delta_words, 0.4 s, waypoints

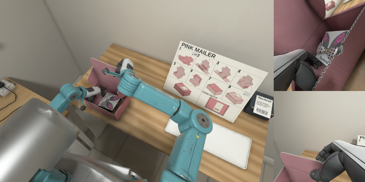R -128 597 515, -60 70 39, 49 -7 87, 33, tips 15 23 124, 21 70 125, 4 71 125. L -282 856 513, -3 100 6, -71 2 -70, 63, tips 14 -7 124, 21 -85 125, 4 -85 126. Base. Camera 873, -5 83 55, 100 6 0

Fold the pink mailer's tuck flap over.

R down 1 away 1 tipaway 0 close 14t500507500i500491500m500491500 L left 1 down 12 near 1 tipaway 0 close 2t501498501i500499500m500500500 B500500500
